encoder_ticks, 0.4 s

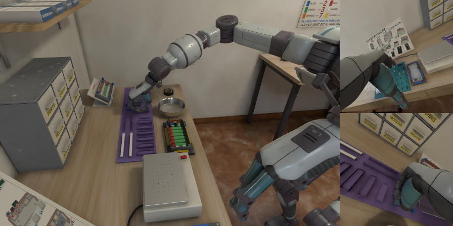R joints 140 72 -120 95 66 -49 51, 784 -554 16, -5 1 -100, 96 -29 -5, 0, tips 24 47 133, 28 69 136, 9 54 93. L joints 117 55 -59 127 66 -98 63, 665 189 271, 0 0 -100, -100 0 0, 119, tips 22 14 152, 30 -130 154, 6 -130 154. Torso joints 296. Base. Camera 925 360 621, -26 -79 -56, -95 31 0
3640,2872,681,3124,2799,1493,2626,0,24,47,133,28,69,136,9,54,93,3384,2676,1377,3489,2800,935,2765,119,22,14,152,30,-130,154,6,-130,154,296,0,0,2048

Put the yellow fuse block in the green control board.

3651,2878,692,3133,2806,1472,2617,0,24,49,132,28,65,133,9,53,89,3384,2676,1378,3490,2800,935,2765,119,22,14,152,30,-130,154,6,-130,154,296,0,0,2048
